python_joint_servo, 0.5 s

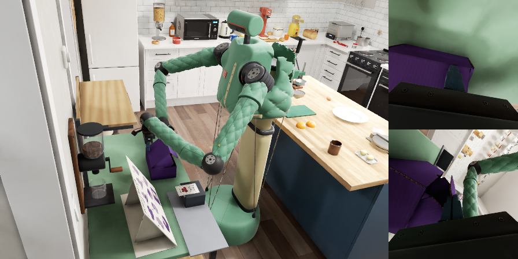R joints 61 44 -109 113 -143 -26 56, 542 47 144, 4 100 0, -73 3 68, 2. L joints 46 33 -64 107 55 -99 60, 681 76 112, 0 1 -100, -5 -100 -1, 0. Torso joints 840. Base. Camera 970 1633 1194, -30 -81 -51, -95 32 6
right.servo_j([1.070, 0.768, -1.906, 1.968, -2.492, -0.450, 0.977])
right.gripper.move(0.002)
left.servo_j([0.806, 0.569, -1.125, 1.870, 0.954, -1.721, 1.056])
left.gripper.move(0.000)
torso.move(0.840)
base.move(0.000, 0.000, 0.000)

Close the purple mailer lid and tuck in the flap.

right.servo_j([1.086, 0.771, -1.922, 1.986, -2.458, -0.445, 1.081])
right.gripper.move(0.000)
left.servo_j([0.807, 0.569, -1.125, 1.870, 0.954, -1.722, 1.056])
